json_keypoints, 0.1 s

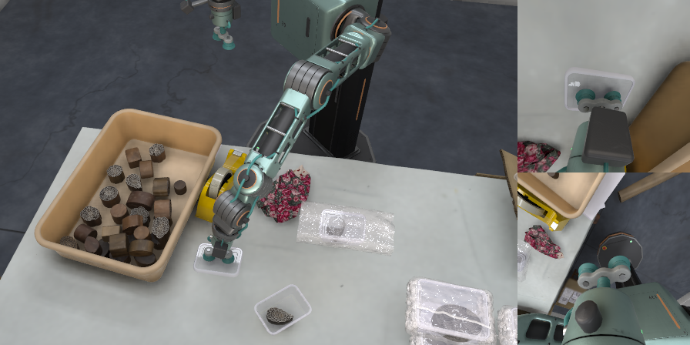R 449 90 325, 0 0 -100, 0 -100 0, 40. L 728 456 9, 27 -3 -96, 68 -70 22, 0. Camera 994 1013 1115, -36 -51 -78, -81 58 0
{"right": {"points": [448.8, 89.9, 445.2, 448.8, 119.9, 325.2, 448.9, 59.9, 325.2]}, "left": {"points": [695.2, 459.5, 124.4, 734.8, 448.6, 11.2, 721.2, 462.7, 6.8]}}

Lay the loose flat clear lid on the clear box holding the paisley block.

{"right": {"points": [449.0, 90.0, 445.1, 448.9, 120.0, 325.2, 449.0, 60.0, 325.1]}, "left": {"points": [694.7, 460.5, 126.2, 735.2, 449.4, 13.3, 721.7, 463.4, 8.8]}}
